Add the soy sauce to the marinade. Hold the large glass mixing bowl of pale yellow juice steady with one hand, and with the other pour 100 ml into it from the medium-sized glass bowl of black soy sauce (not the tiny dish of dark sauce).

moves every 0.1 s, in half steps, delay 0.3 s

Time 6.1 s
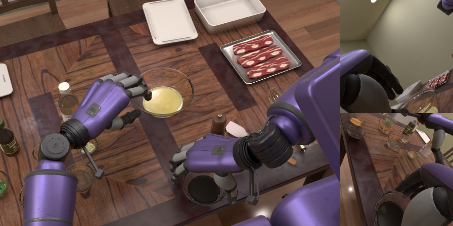C553 R527812413500600500409500542157t526490717i537673720m507674719r478675713l451674684e649721477 L476788475548567557458574448040t526451717i537385719m507385719r478384713l452380691e432782301

Ri500496500m500495500r500495500 L506512503
R500500498t500506500i500496500m500495500r500495500 L509526506
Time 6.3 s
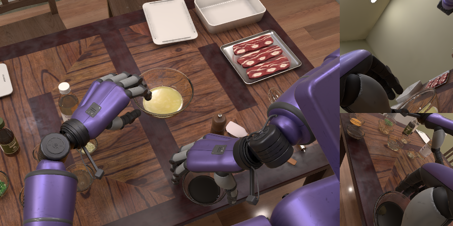C553 R527812413500600500409500542157t526490717i537673720m507674719r478675713l451674684e649721477 L476788475548567557458574448040t526451717i537385719m507385719r478384713l452380691e432782301

Rt500504500i500497500m500495500r500495500 L513536506
Rt500503500i500497500m500495500r500495500l500501500 L513540508
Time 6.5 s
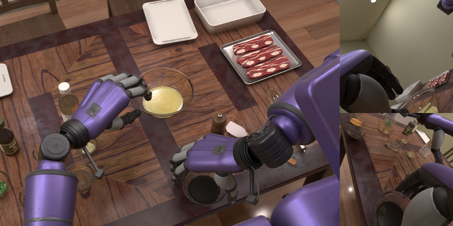C553 R527812413500600500409500542152t526493718i537671720m507671719r478672713l451675683e649721477 L476789476548567557457574448040t526451717i537385719m507385719r478384713l452380691e432782301

Rt500504500i500497500m500495500r500495500 L511540508
Rt500504500i500497500m500495500r500495500l500503498 L509534508e515516529
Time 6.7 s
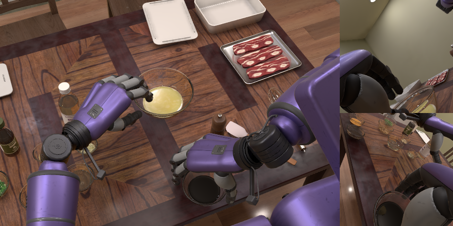C553 R527812413500600500409500542145t527497718i537669720m507668719r478669713l451676683e649721477 L477792476548567557457574448040t526451717i537385719m507385719r478384713l452380691e433784302

Rt500504500i500497500m500495500r500495500l500504498 L509528506e511510526
Rt500504500i500497500m500495500r500495500 L503520505500498502500e511510526
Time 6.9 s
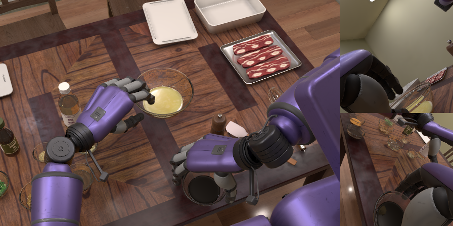C553 R527812413500600500409500542141t527499718i537666720m507665719r478666713l451677682e649721477 L478797478548567557458575449040t526451717i537385719m507385719r478384713l452380691e436786303

Ri500497500m499500500r500495500 L504514501
Rt500498500i500497500m500501500r500495500 L504512501
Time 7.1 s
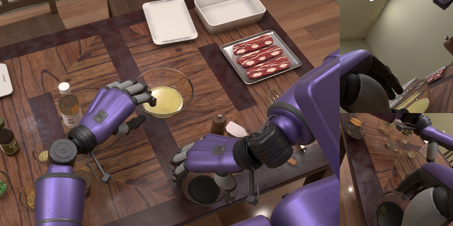C553 R527812413500600500409500542135t527502718i537664720m507662719r478663713l451675683e649721477 L480801479548567557458575449040t526451717i537385719m507385719r478384713l452380691e437788304

Ri500497500r500495500 L504510501
Ri500497500r500495500
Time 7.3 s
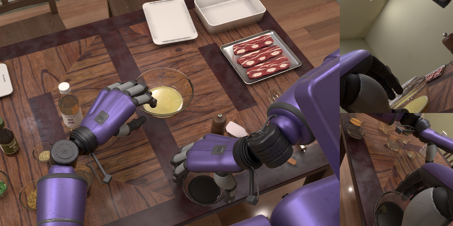C553 R527812413500600500409500542132t527504718i536663720m507660719r478659713l451678681e649721477 L480803479548567557458574448040t526451717i537385719m507385719r478384713l452380691e438789304

Ri500497500r500495500 L500500498
Rt500502500i501500500m500499500r500503500l500499500
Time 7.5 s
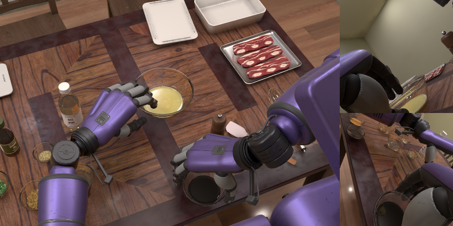C553 R527812413500600500409500542132t527503718i536661720m507661719r478656713l451679681e649721477 L480804480547567557458574448040t526451717i537385719m507385719r478384713l452380691e439790304

Rt500511501i500497500m500497500r500504500
Rt500519501i500493501m500494500l500498501
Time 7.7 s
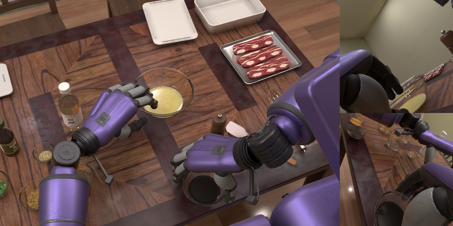C553 R527812413500600500409500542133t527501718i536659720m507661719r478653713l451679681e649721477 L480805480547567557458574448040t526451717i537385719m507385719r478384713l452380691e439790304

Rt500520501i499491501l499497502
Ri500489500m500493499r500499500l499497502 L502496498
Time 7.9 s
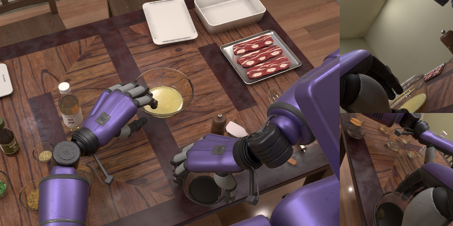C553 R527812413500600500409500542132t527502718i537659720m507661719r478654713l452675683e649721477 L480805480547567557458574448040t526451717i537385719m507385719r478384713l452380691e439790304

Rl499499501
Rt501517500m500493500l500499500
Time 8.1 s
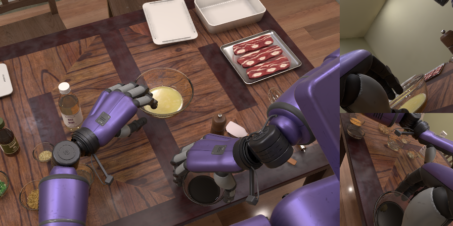C553 R527812413500600500409500542127t526506718i537659720m507660719r478656713l452672685e649721477 L480805480547567557457574448040t526451717i537385719m507385719r478384713l452380691e439790304

Rl500499500
Rl500504498
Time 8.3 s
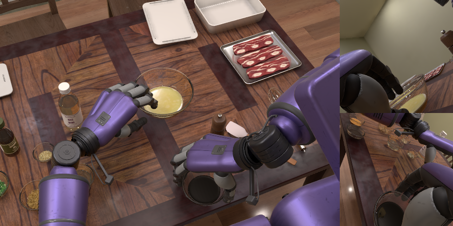C553 R527812413500600500409500542126t526507718i537658720m507660719r478656713l451670686e649721477 L480805480547567557458574448040t526451717i537385719m507385719r478384713l452380691e439790304

Rl500489505
R500492498 Lt500496500i500504500m500505500r500505500l500505500
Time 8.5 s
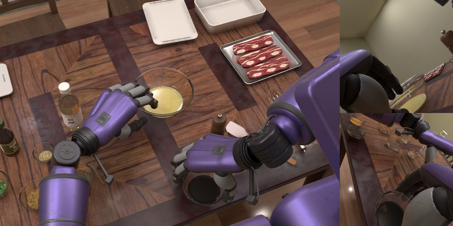C553 R527812413500600500409500542126t526506718i537658719m507660719r478655713l451669686e649721477 L480805480547567557457574448040t526451717i537385719m507385719r478384713l452380691e439790304

R500484498l500504498
R500474498l501497501 Lt500496500i500504500m500505500r500505500l500505500
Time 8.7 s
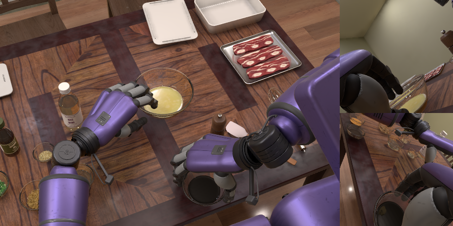C553 R527813413500600500409500542126t527507718i537658719m507660719r478655713l451671685e649721477 L480805480547567557457574448040t526451717i537385719m507385719r478384713l452380691e439790304

R500462498 Lt500496500i500504500m500505500r500505500l500505500
R501446496l500503499 Li500504500m500505500r500505500l500505500
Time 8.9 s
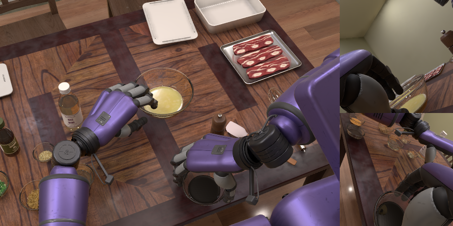C553 R527812413500600500409500542126t527507718i537658719m507660719r478655713l451660690e649721477 L480805480547567557457574448036t527449717i537387719m507388719r478386713l452383691e439790304

R501438496l500497501e509466508 Lt500496500i500505500m500505500r500505500l500505500
R501434496l499500500e507458507 Lt500496500i500505500m500505500r500505500l500505500
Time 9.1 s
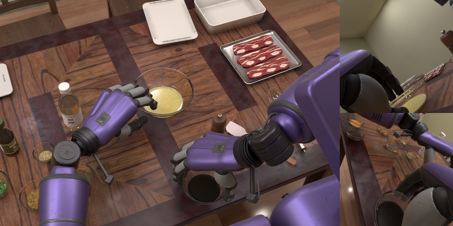C553 R527809413500600500409500542126t527507718i537658719m507660719r478655713l452664688e649720477 L480805480547567557458574448031t527447717i537389719m507390719r478389713l452386691e439790304

R500430498e509458508 Li500505500m500505500r500505500l500505500
R500420498500498498500l500499500e513456508 Lt499496500i500505500m500505500r500505500l500505500
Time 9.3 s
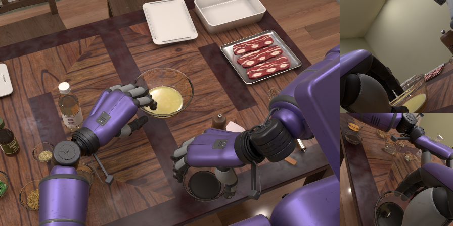C553 R527803413500600500409500542126t527507718i537658719m507660719r478655713l452665688e649718478 L480805480547567557458574448025t527445717i536392719m507394719r478393713l452390691e439790304

R500412498e511454506 Lt499496500i500505500m500505500r500500499l500505500
R501406496e511450506 Lt500496500i500505500m500505500r500499499l500505500
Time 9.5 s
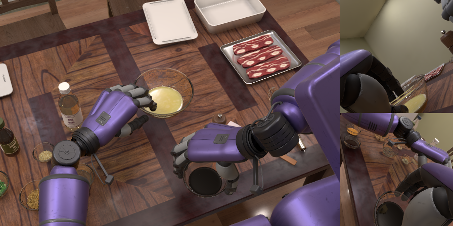C553 R527797413500600500409500542126t527506718i537658719m507660719r478655713l452658690e649713478 L481805480547567557458574448019t527442717i536395719m507397719r478395713l452393691e439790305

R501402496500498500500e513450504 Lt500496500i500505500m500505500l500505500
R497400506500496500500e516450503 Lt500496500i500505500m500505500l500505500
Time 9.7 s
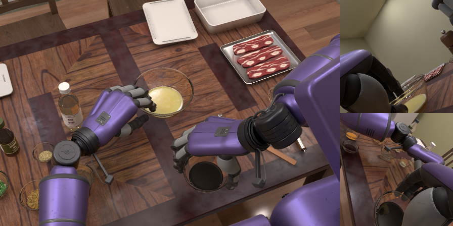C553 R527788413500600500409500541126t527506718i537658719m507660719r478655713l453655691e649708479 L481805480547567557457574448014t526440717i536398719m507400719r478397714l452396691e439790305

R494402521502496498500e523452506 Lt500496500i500501500m500504500l500504500
R490418543500494498500e531468508 Lt500499499i500502499m500500499l500504500
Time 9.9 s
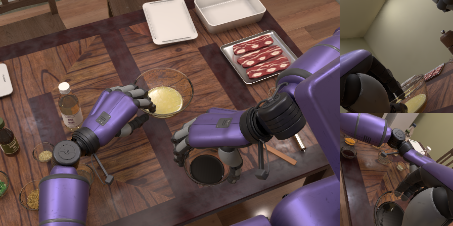C553 R527778413500600500409500541126t527507718i537658719m507660719r478655713l453652692e650702479 L480805480547567557457574448009t526437717i537401720m507404719r478395713l452399691e439790305

R482438568500494500500e544486514 Lt501496498i500504498m500500499
R480460586500496500500e548502517 Lt501492498i500507498m500501499r500501500
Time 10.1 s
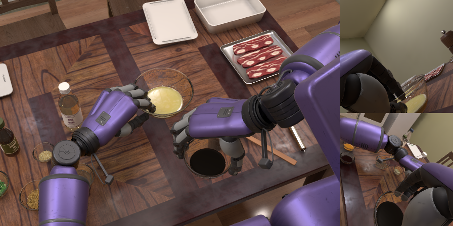C553 R527768414500600500408500539126t527507718i537658719m507660719r478655713l454652692e650695479 L480805480547567557457574448005t526436718i537403720m507407719r478395713l452403691e439790305

R479476594500496502500e546516516 Lt501491497
R479486594499496504500e544526516
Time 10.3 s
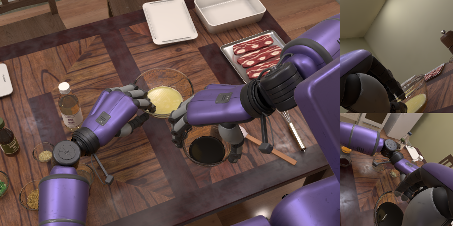C553 R525760419501600500407500537126t527506718i537658719m507660719r478655713l454652692e653690479 L480805480547567557457574448005t526436717i537402720m507407719r478395713l452405691e439790305

R479492596501496504500e534526512 Lt501491498i499507498m500502500l500501500
R478496598501496504500e530530512 Lm500502499r500501500
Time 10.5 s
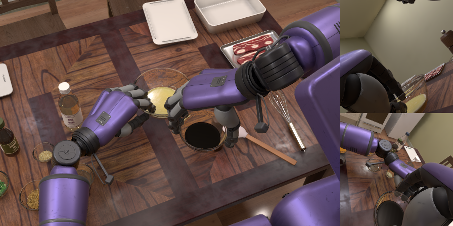C553 R523757429502600500406502535126t527506718i537658719m507660719r478655713l454652692e656688480 L480805480547567557458574448003t527435717i537403720m507407719r478395713l452406691e439790304

R479496596501496504500e521528508
R479498596503498505500e515532507 Lt500492498i500506498
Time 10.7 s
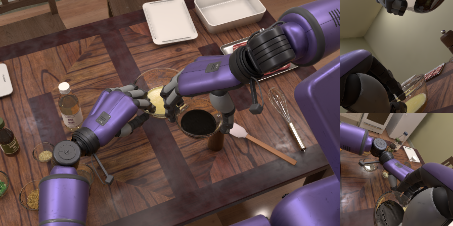C553 R520756439502600499405502532126t527507718i537658719m507660719r478655713l454652692e660689482 L480805480547567557458574448003t527434717i537403720m507407719r478395713l452406691e439790304

R478492598503498505500e508524503 Lr500502499
R481498594503498505500e504524503 Lt501491497
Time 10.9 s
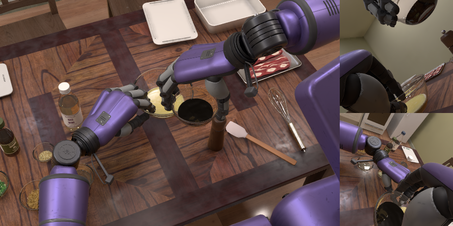C553 R518756450502600499405502530126t527507718i537658719m507660719r478655713l454652692e663691482 L480805480547567557457574448002t527434717i537403720m507408719r478395713l452406691e439790304

R479496596505498505500e498526502
R481500594503498505500e490532500 Lt500492498r500501500
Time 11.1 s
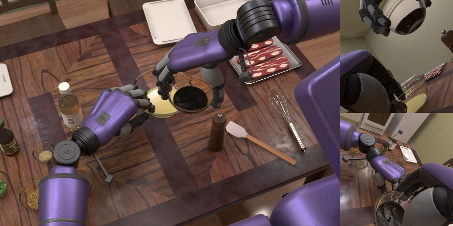C553 R515756461502600498404502528126t527507718i537658719m507660719r478655713l454652692e664692483 L480805480547567557457574448002t526434718i537403720m507408719r478395713l452407691e439790304

R479498596503498505500e488524498 Lt500492498
R479496596505498505500e476522496 Li499507498
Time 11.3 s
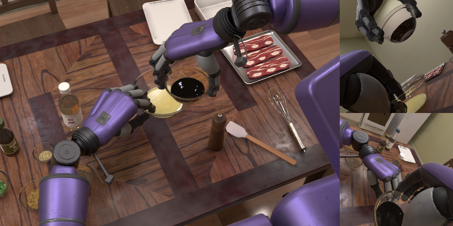C553 R513755471502600498403502526126t527507718i537658719m507660719r478655713l454652692e664693483 L480805480547567557457574448002t527434717i537403720m507408718r478396713l452407691e439789304

R479502594505498505500e473528493
R480518590505498505500e467534492 Lt500494498i500506498m500501500
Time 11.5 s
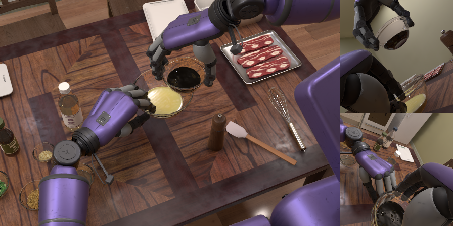C553 R510756481502600498403503524126t527507718i537658719m507660719r478655713l454652692e663695483 L480805480547567557457574448002t526434717i537403720m507408718r478396713l452407691e439790304

R480534586505498505500e465540490
R485556572506498503500e466552488 Li500505498
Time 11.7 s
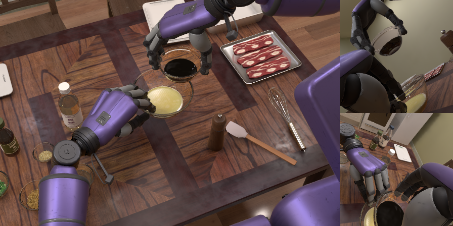C553 R508756492502600498402502522126t527507718i537658719m507660719r478655713l454652692e661696483 L481805480547567557457574448002t526434717i537403720m507408718r478396713l452407691e439790304

R485568562e464554487 Li499506498
R489572551506500503500e466556486 Lt501492498
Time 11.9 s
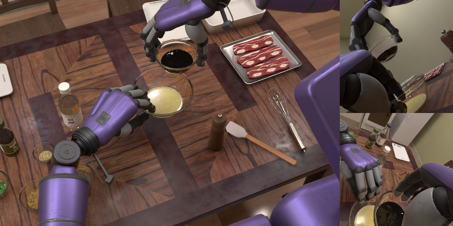C553 R505758502502600498402502520126t527507718i537658719m507660719r478655713l454652692e658698482 L480805480547567557457574448002t526434717i537403720m507407719r478396713l452407691e439790304

R491572541e470554484 Lt501491498i499507498m500502499
R494562533507500505500e476548488
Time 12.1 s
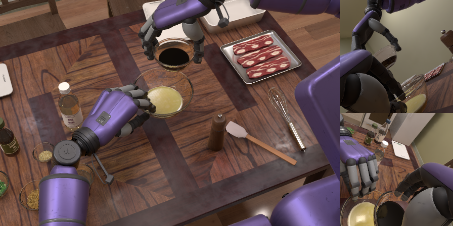C553 R504765510502600497402502518126t527507718i537658719m507660719r478655713l454652692e654702480 L480805480547567557457574448003t526434717i537403720m507408719r478396713l452407691e439790304

R495550526e474540487 Li500508498m500503499r500502499l500501500
R497536518506500503500e474534485 Li500508497
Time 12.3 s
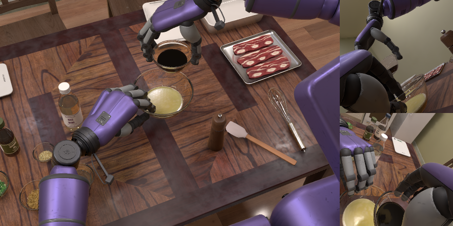C553 R502774515502600497401502517126t527507718i537658719m507660719r478655713l454652692e651707479 L480805480547567557457574448002t526434717i537403720m507407719r478396713l452407691e439790304

R498522510e474524487 Lt500493498m500502499
R499510504e476518488 Lt500494498i499507498r500501500
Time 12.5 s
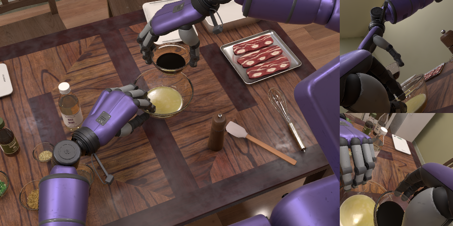C553 R501781519501600498401501516126t527507718i537658719m507660719r478655713l454652692e649711478 L480805480547567557457574448002t526434718i536403720m507408719r478396713l452407691e439790304

Re475512489 Lt500492498
Lt500493498
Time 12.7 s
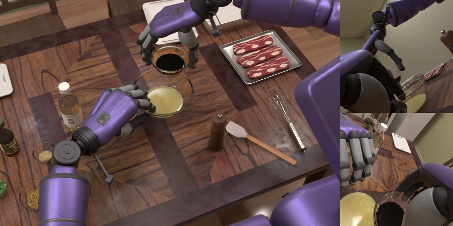C553 R501785522501600498401501516126t527507718i537658719m507660719r478655713l454652692e648713478 L480805480547567557457574448002t527434718i537403720m507408719r478396713l452407691e439790304

R503496496 Lt500494498i500506498
Lt500493498i500507497
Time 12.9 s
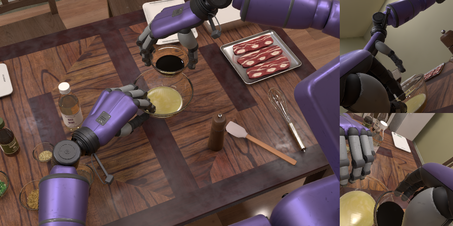C553 R501786522500600499401501516126t527507718i537658719m507660719r478655713l454652692e648714478 L480805480547567557457574448002t526434718i537403720m507408719r478396713l452408691e439790304

Lt500492497i500508497
R501492496502500500500 Lt501491497m500502499
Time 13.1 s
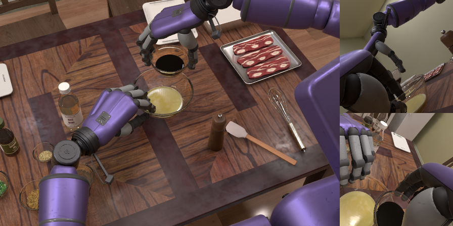C553 R500786522500600500401500516126t527507718i537658719m507660719r478655713l454652692e648714478 L481805480547567557457574448002t526434718i536403720m507408719r478396713l452408691e439790305

R501492494506500499500
R501494494511500498500
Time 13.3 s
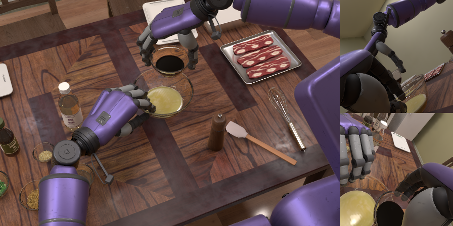C553 R501786522500600500401500516126t527507718i537658719m507660719r478655713l454652692e648715478 L480805480547567557457574448002t526434718i537403720m507408719r478396713l452408691e439790304

R501496494517500497500
R499496492521500498500 Lt500492498i499507498
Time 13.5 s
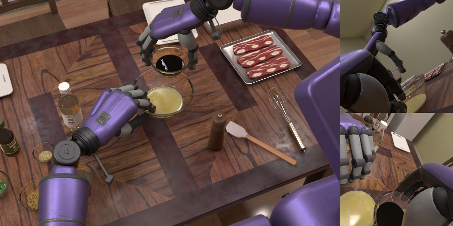C553 R501786522500600501401500516126t527507718i537658719m507660719r478655713l454652692e648715478 L480805480547567557457574448002t526434717i537404720m507408719r478396713l452408691e439790304

R500496488523498496500 Lt500494498i499506498
R500494488525498496500 Lt500493498i499507498
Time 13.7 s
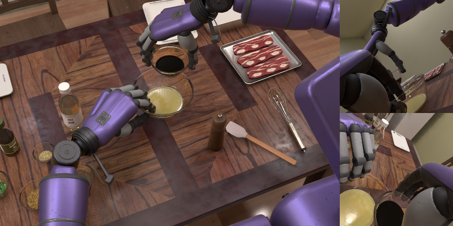C553 R501786522501600505401500517126t527507718i537658719m507660719r478655713l454652692e649714478 L480805480547567557457574448002t527434717i537404720m507408719r478396713l452408691e439790304

R500496488527498495500e483488495 Lt500491498
R500498488525498494500e481488493 Lr501502499
